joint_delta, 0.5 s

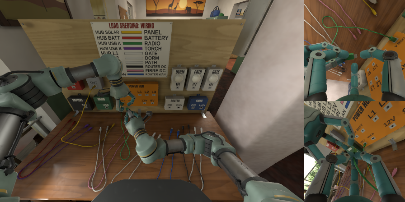R joints 59 11 -88 119 1 -91 -84, 525 127 228, 88 47 -1, 7 -15 -99, 1, tips 0 -10 145, 7 4 144, -6 4 144. L joints 103 32 -93 89 134 -109 -36, 557 155 244, 7 -6 -100, 61 79 0, 32, tips 0 24 132, 21 -11 132, -21 -12 132. Torso joints 359. Base. Head 0 36. Camera 115 1 609, 81 0 -59, 0 -100 0

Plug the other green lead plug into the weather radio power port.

R500500500500500500500499t500512493i484491489m515491490 L522486512491588400364501t500500500i500500500m500501500 B500500500
